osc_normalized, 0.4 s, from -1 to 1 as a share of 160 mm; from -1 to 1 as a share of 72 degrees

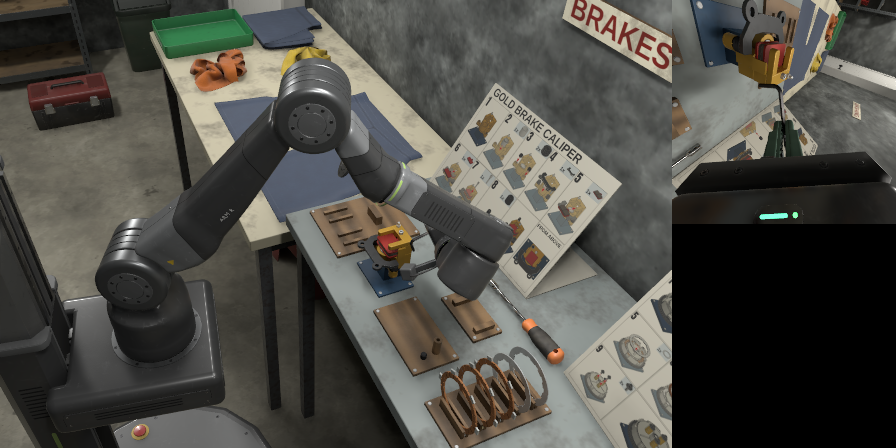R 619 35 164, 17 90 -40, -37 44 82, 4. Base. Camera 196 -799 970, 19 73 -66, 97 -23 2

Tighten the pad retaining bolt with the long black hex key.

[0.050, -0.181, -0.226, -0.216, -0.373, 0.376, 1.00, 0.000, 0.000, 0.000]
